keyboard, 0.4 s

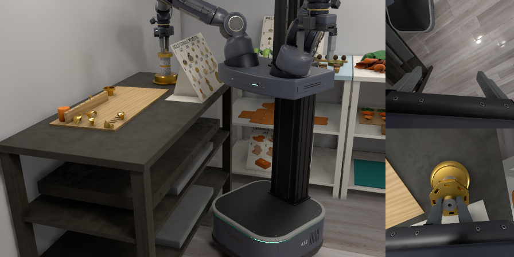R -162 397 2269, 0 100 0, 62 0 78, 26. L 376 253 1309, 0 100 0, 54 0 -84, 110. Base. Camera 581, -1 35 94, 100 3 0

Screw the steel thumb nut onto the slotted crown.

R> s1 z15
